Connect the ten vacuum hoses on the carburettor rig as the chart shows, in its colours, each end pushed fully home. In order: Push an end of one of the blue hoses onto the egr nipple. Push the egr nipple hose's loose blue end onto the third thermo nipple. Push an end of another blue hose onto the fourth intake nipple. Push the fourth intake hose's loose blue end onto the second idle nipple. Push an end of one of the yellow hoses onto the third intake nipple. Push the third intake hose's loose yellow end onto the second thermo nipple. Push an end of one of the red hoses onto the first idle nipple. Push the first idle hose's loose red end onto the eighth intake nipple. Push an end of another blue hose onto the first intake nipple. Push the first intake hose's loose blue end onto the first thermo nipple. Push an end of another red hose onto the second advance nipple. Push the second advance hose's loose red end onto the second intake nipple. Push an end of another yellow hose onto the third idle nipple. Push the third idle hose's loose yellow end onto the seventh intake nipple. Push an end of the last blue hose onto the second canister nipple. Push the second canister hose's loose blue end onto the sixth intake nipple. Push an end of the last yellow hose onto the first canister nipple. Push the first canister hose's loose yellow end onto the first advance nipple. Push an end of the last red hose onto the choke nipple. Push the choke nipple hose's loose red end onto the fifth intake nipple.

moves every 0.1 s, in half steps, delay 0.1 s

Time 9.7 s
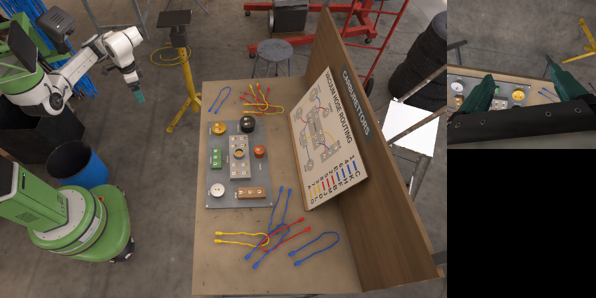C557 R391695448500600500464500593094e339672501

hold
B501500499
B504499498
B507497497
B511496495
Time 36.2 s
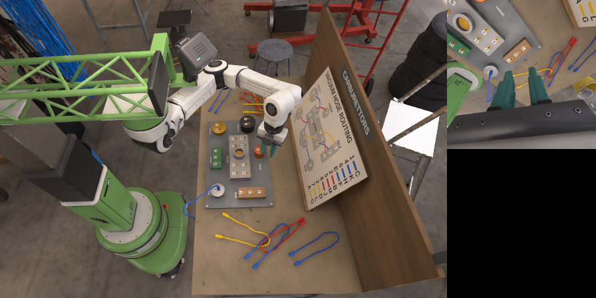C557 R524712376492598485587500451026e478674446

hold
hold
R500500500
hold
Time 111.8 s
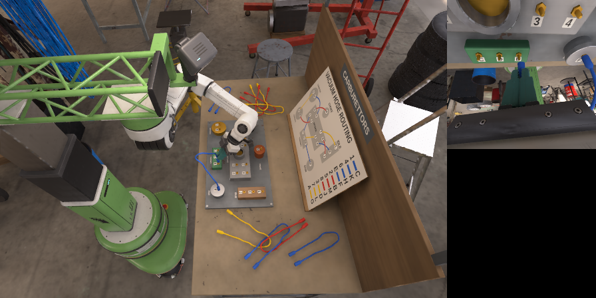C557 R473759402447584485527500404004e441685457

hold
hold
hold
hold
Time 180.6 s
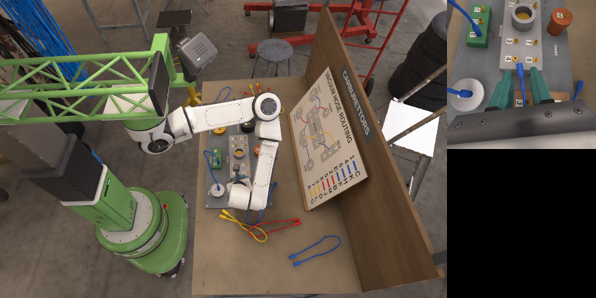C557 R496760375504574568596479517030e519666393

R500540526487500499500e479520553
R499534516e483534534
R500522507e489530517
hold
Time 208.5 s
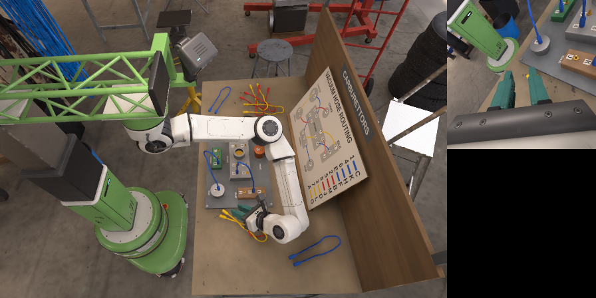C557 R490744333433554551570524567026e520681379

R485508512527494486500
R488506511522496488500
R492504509517496492500
R494502506510498495500
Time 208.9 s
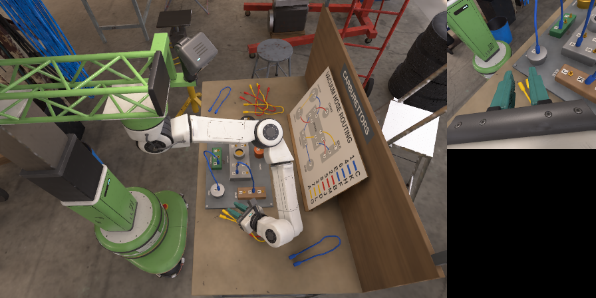C557 R487746335436551558569503573026e520681376

hold
hold
hold
R499532502500500500504
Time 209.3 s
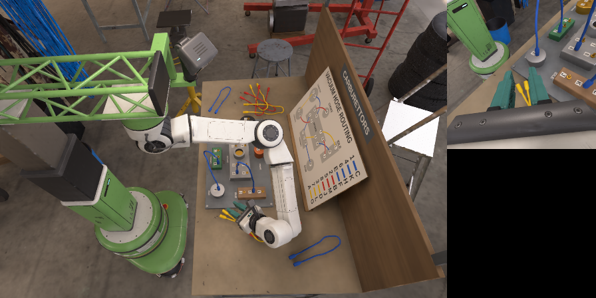C557 R487746336437550559568500573026e520681376

R496566502
R495584504
R496582502e488544481
R496572502498500499500e489536484
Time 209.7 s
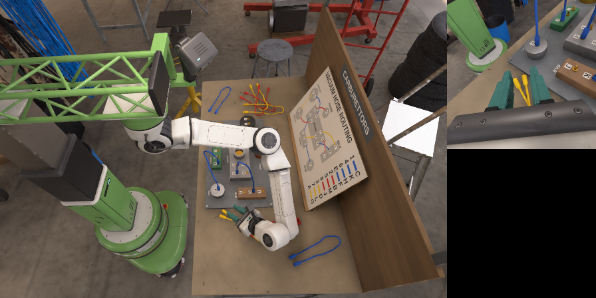C557 R486760336436550559568500573030e518689374

R496556502e490530489
R499532502e494518494
R500512500e498506499
Re500498500
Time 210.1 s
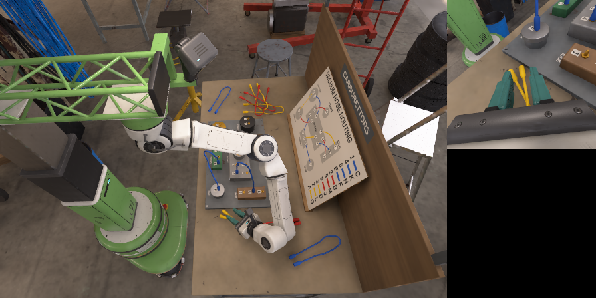C557 R486770337437550559568500573030e516695371

hold
hold
R490502508506498487492
R481504516512498472500
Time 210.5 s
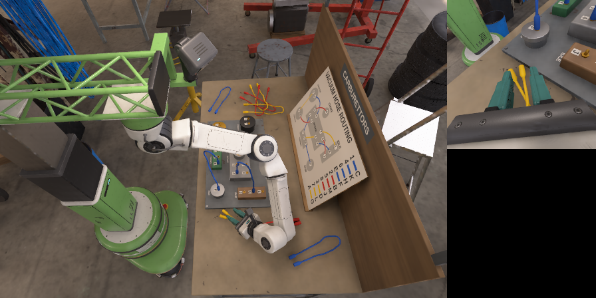C557 R486770337437551559568499573030e516695371

R481504516515498465500
R487504513513498464500
R491502511513496464500
R491502511513496464500e510472485
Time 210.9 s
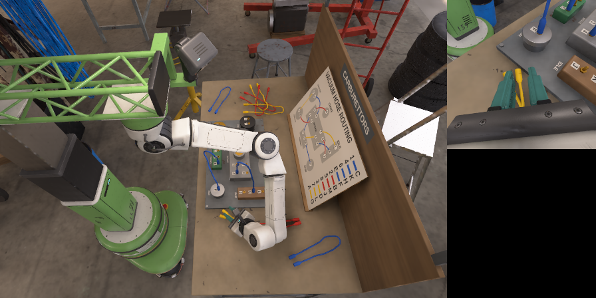C557 R482771340450559564563475573022e517691372

R489504510512496462500
R488506511511496464500
R481512516509498470500
R477518518507498478500
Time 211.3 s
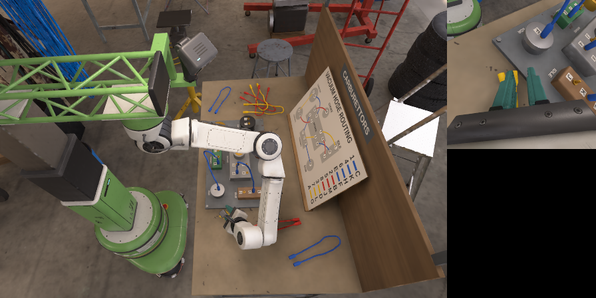C557 R480772343465565568552453572022e519687368

R483524513
R491526506
R497518501494500513500
R500512500489500526500
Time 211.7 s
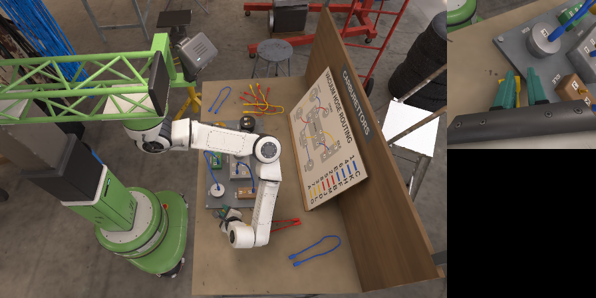C557 R476776344468565569548449571021e518689367

R503512502487500532500
R502510501487500532500
R500506496487500532500e493516522
R500506496487500532500
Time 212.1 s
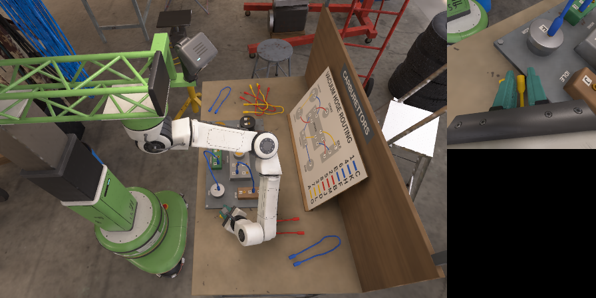C557 R477778345453562563558467575021e517693373

R500508496486500534500
R500510493486500534500
R500512493485500531500
R500516493484498530477
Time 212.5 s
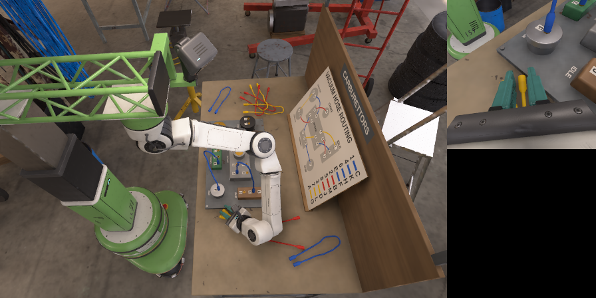C557 R477777345439553559563488576023e515697377

R500518493486498519500
hold
hold
hold
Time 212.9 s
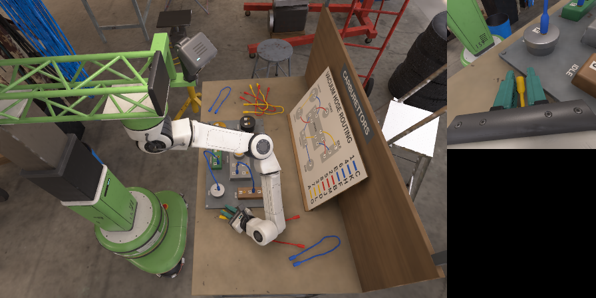C557 R478777345433546558564496577015e513701377

R491522488
hold
hold
hold
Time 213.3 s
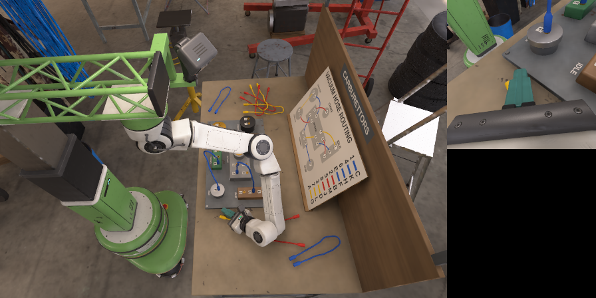C557 R477777343432546557564500577000e513701377

hold
hold
hold
hold
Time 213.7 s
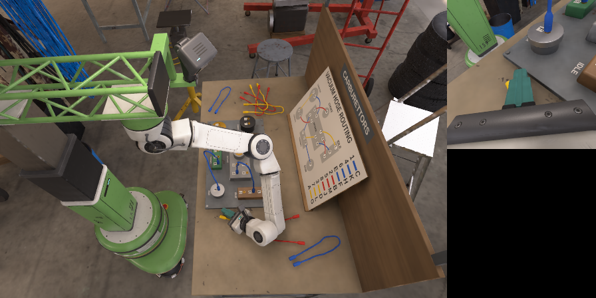C557 R477777343431546556563500577000e513701377

hold
hold
hold
hold
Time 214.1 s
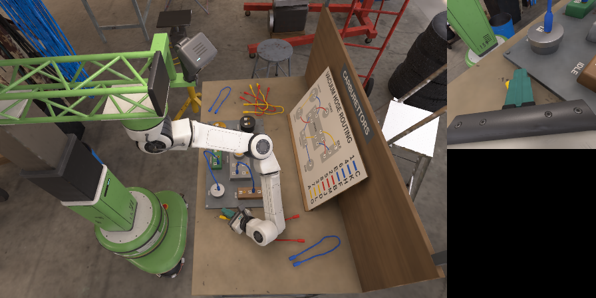C557 R477777343431547556563501578000e513701377

hold
hold
hold
hold
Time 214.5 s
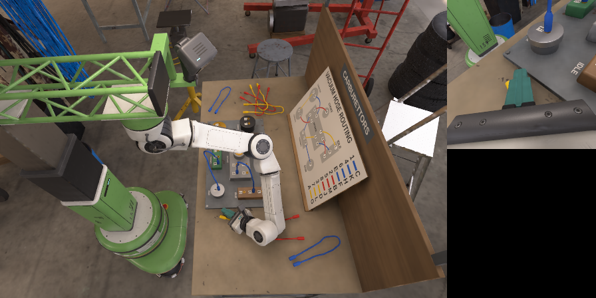C557 R477777343431547556563501578000e513701377

hold
hold
hold
hold
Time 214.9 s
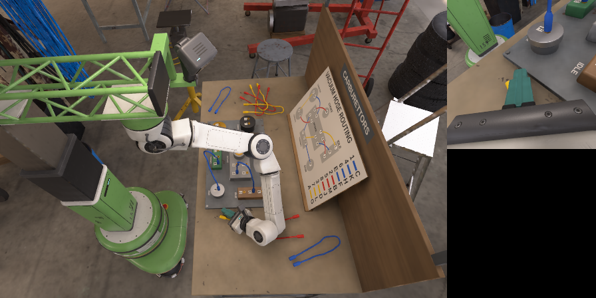C557 R477777343431547556563501578000e513701377

hold
hold
hold
hold
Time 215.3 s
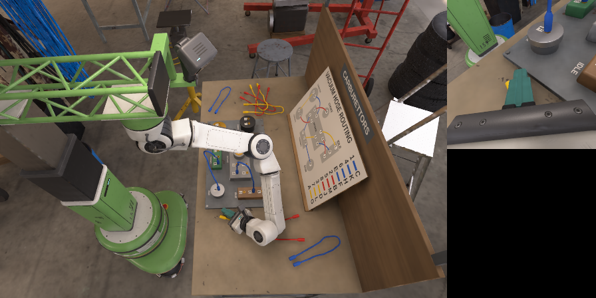C557 R477777343431547556563501578000e513701377

hold
hold
hold
hold
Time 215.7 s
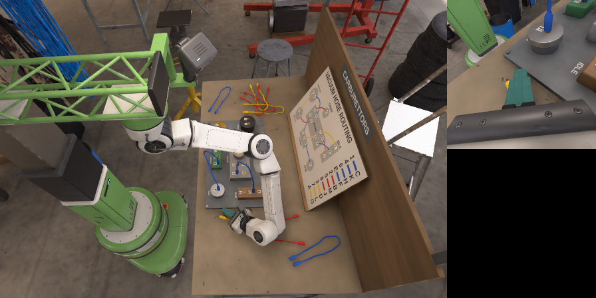C557 R477777343431547556563501578000e513701377

hold
hold
R502520504
R502496501498500496500e506486501
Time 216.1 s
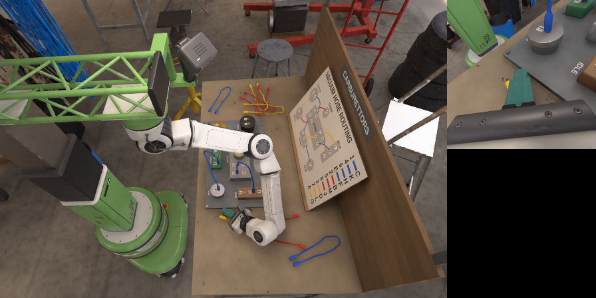C557 R477777343431547556563501578000e513701377

R505470496501500498530
R519458484499500497500
R535468475494502494500
R541484472
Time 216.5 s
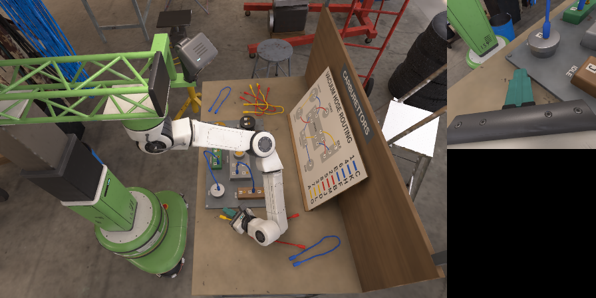C557 R479771341432548555563500578000e515697377

R536492476
R522498483
R509500494
hold
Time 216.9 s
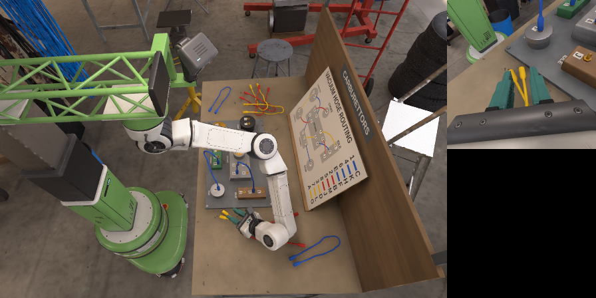C557 R486769337433550555564500577030e516695373

hold
hold
hold
hold
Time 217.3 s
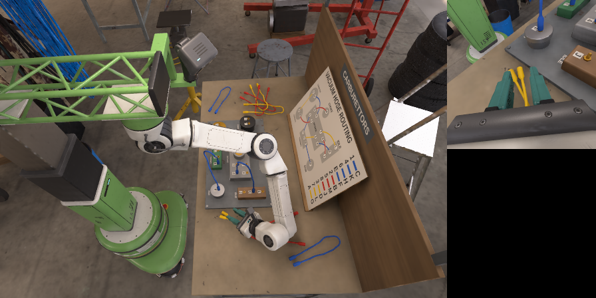C557 R486769337433550555564500577030e516695373

hold
hold
hold
hold
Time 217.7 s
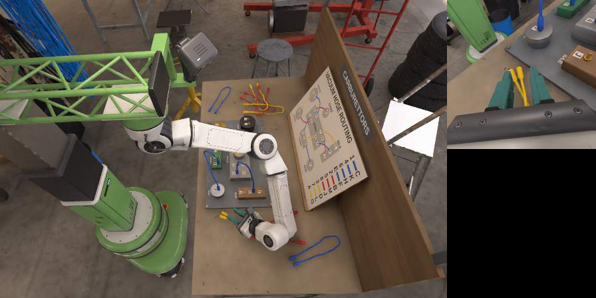C557 R486769337433550555564500577030e516695373

hold
hold
hold
hold
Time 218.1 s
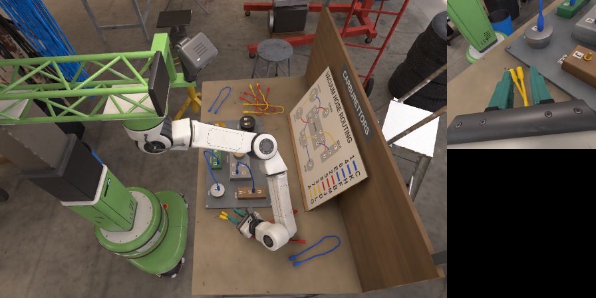C557 R486769337433550555564500577030e516695373

hold
hold
hold
hold
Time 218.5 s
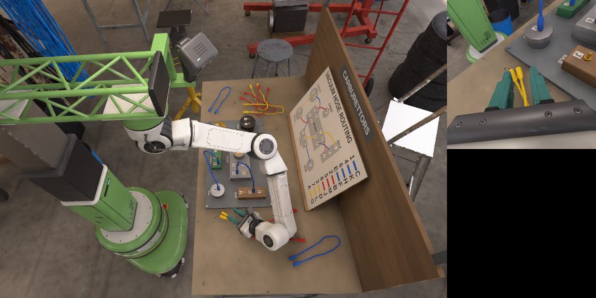C557 R486769337433550555564500577030e516695373

hold
hold
hold
hold
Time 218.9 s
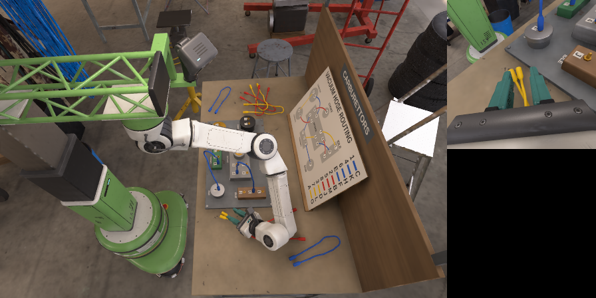C557 R486769337433550555564500577030e516695373

hold
hold
hold
hold
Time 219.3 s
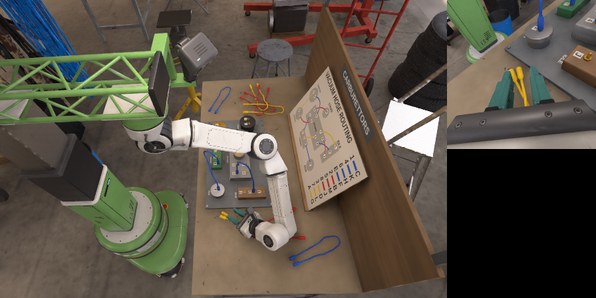C557 R486769337433550555564500577030e516695373

hold
hold
hold
hold
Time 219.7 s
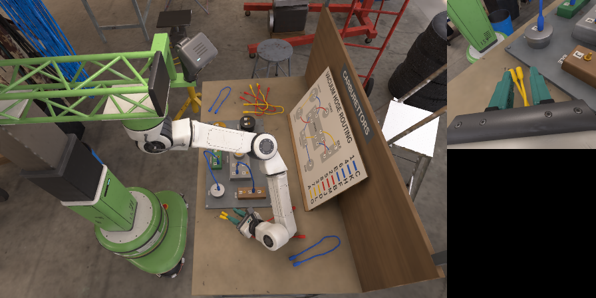C557 R486769337433550555564500577030e516695373

hold
hold
hold
hold
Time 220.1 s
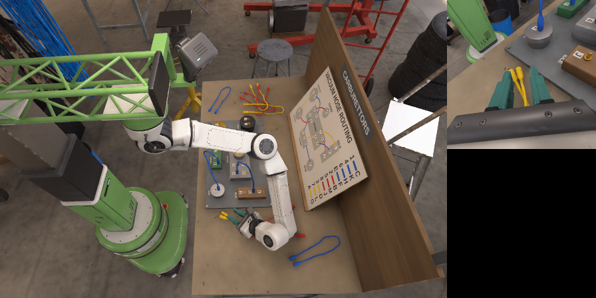C557 R486769337433550555564500577030e516695373

hold
hold
hold
hold
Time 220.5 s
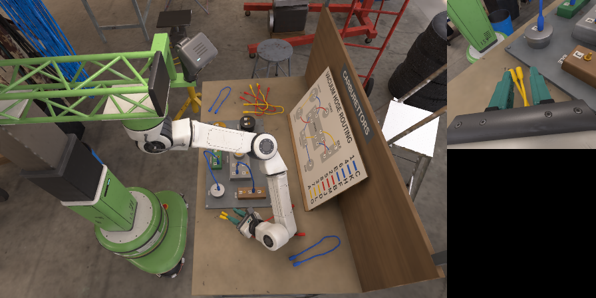C557 R486769337433550555564500577030e516695373

hold
hold
hold
hold
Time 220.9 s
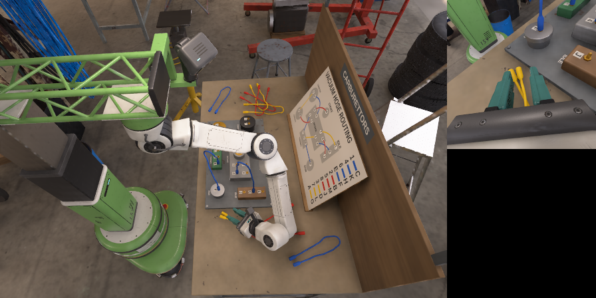C557 R486769337433550555564500577030e516695373

hold
hold
hold
hold
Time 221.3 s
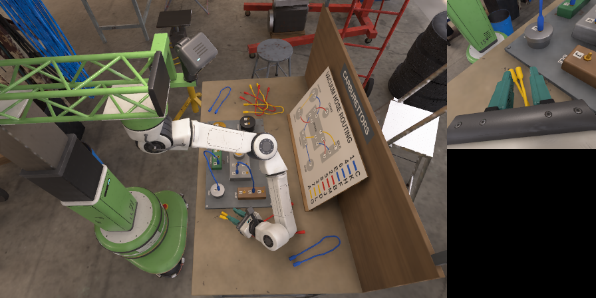C557 R486769337433550555564500577030e516695373

hold
hold
hold
hold
